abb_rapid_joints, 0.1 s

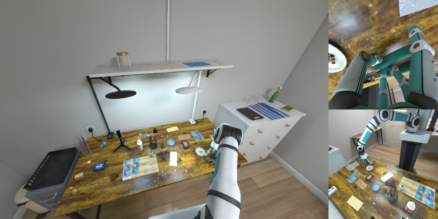R joints 37 68 67 -12 49 135, 551 -418 32, -14 -9 -99, -95 -27 16, 9, tips 0 -16 143, 89 -29 146, 6 9 145, -6 9 145, -100 -33 140. Torso joints 727. Base. Camera 31 168 943, 82 -15 -56, -18 -98 0
MoveAbsJ [37.0,68.3,66.6,-11.9,49.1,134.9], vmax, fine, tool0;
g_MoveTo 8.9;
Set_thumb [0.0,-15.9,143.3];
Set_index [89.0,-29.0,145.5];
Set_middle [5.6,9.1,145.5];
Set_ring [-6.0,9.0,145.2];
Set_little [-100.1,-32.7,139.9];
Set_torso [727.4];
Set_base [0.0,0.0,0.0];

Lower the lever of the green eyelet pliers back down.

MoveAbsJ [35.3,74.3,56.7,-15.3,59.4,137.1], vmax, fine, tool0;
g_MoveTo 8.6;
Set_thumb [0.0,6.4,127.9];
Set_index [88.9,-29.0,145.6];
Set_middle [-8.7,-12.6,126.5];
Set_ring [9.6,-12.0,125.3];
Set_little [-99.9,-32.6,140.3];
Set_base [0.0,0.1,0.0];
